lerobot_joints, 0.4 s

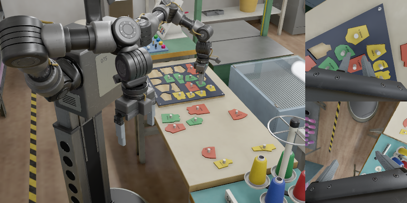R joints 147 37 -124 115 -76 41 167, 439 -294 435, 0 0 -100, 13 99 0, 110. L joints 92 107 -118 99 -64 -5 -87, 189 683 59, 0 0 -100, 21 -98 -1, 32. Torso joints 780. Base. Camera 910 -931 1033, -46 71 -54, 84 54 -1
{"right_j1.pos": 147.4, "right_j2.pos": 36.9, "right_j3.pos": -124.4, "right_j4.pos": 115.2, "right_j5.pos": -75.8, "right_j6.pos": 41.3, "right_j7.pos": 167.1, "right_grip.pos": 100, "left_j1.pos": 92.3, "left_j2.pos": 107.1, "left_j3.pos": -118.2, "left_j4.pos": 98.5, "left_j5.pos": -64.4, "left_j6.pos": -4.7, "left_j7.pos": -87.3, "left_grip.pos": 29, "t1.pos": 780.5, "forward.pos": 0.0, "left.pos": 0.0, "turn_left.pos": 0.0}

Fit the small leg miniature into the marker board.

{"right_j1.pos": 147.4, "right_j2.pos": 37.0, "right_j3.pos": -124.4, "right_j4.pos": 115.2, "right_j5.pos": -75.8, "right_j6.pos": 41.3, "right_j7.pos": 167.2, "right_grip.pos": 100, "left_j1.pos": 92.3, "left_j2.pos": 94.4, "left_j3.pos": -119.3, "left_j4.pos": 103.9, "left_j5.pos": -63.5, "left_j6.pos": -6.5, "left_j7.pos": -57.9, "left_grip.pos": 29, "t1.pos": 780.6, "forward.pos": 0.0, "left.pos": 0.0, "turn_left.pos": 0.0}
